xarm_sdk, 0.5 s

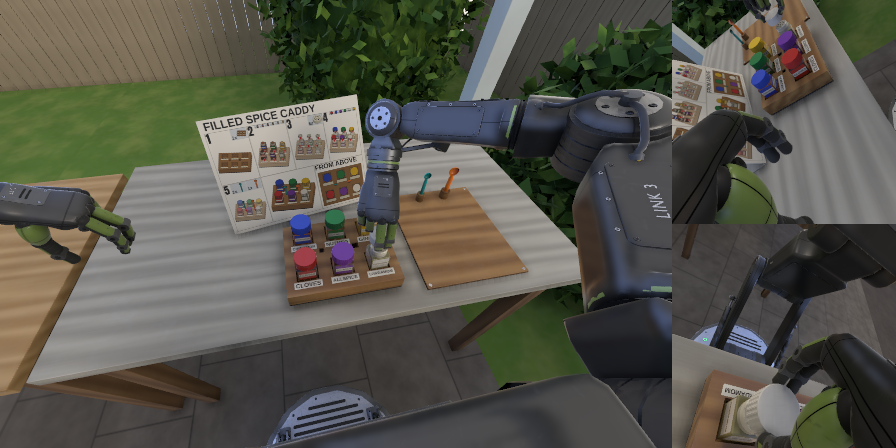R 409 -173 138, -1 -1 -100, -95 30 1, 43, tips 15 15 124, 24 73 125, 6 74 125, -10 42 56, -22 42 51. L 412 333 211, -1 0 -100, -17 99 0, 61, tips 15 -9 125, 24 -85 126, 6 -85 125, -10 -40 66, -21 -39 60. Base. Head -11 50. Camera 99 -13 570, 63 -12 -77, -19 -98 0
right.set_servo_cartesian([408.7, -173.2, 138.3, 179.4, -0.6, -107.6])
right.set_gripper_position(379)
right.move_thumb(15.1, 15.5, 124.3)
right.move_index(23.7, 73.1, 125.4)
right.move_middle(6.4, 73.5, 125.3)
right.move_ring(-10.4, 42.0, 56.1)
right.move_little(-22.0, 41.8, 50.9)
left.set_servo_cartesian([411.8, 333.0, 211.1, 179.9, -0.5, -170.2])
left.set_gripper_position(539)
left.move_thumb(15.1, -8.8, 124.7)
left.move_index(24.1, -84.6, 125.5)
left.move_middle(6.2, -84.8, 125.5)
left.move_ring(-9.6, -40.4, 66.0)
left.move_little(-21.4, -38.8, 59.7)
base.move(0.0, 0.0, 0.0)
head.move(-10.9, 50.0)

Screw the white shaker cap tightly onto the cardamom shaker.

right.set_servo_cartesian([405.8, -171.3, 107.4, 179.8, -0.6, -107.6])
right.set_gripper_position(247)
right.move_thumb(15.4, 25.1, 123.2)
right.move_index(23.2, 68.2, 124.7)
right.move_middle(6.3, 68.8, 124.1)
right.move_ring(-10.7, 42.2, 56.0)
right.move_little(-21.6, 41.8, 50.8)
left.set_servo_cartesian([411.9, 333.3, 210.9, 179.9, -0.4, -170.2])
left.set_gripper_position(541)
left.move_thumb(15.1, -8.4, 124.7)
left.move_index(24.2, -84.7, 125.5)
left.move_middle(6.2, -85.7, 125.4)
left.move_ring(-9.6, -40.5, 65.5)
left.move_little(-21.2, -38.8, 59.7)
head.move(-10.7, 50.0)
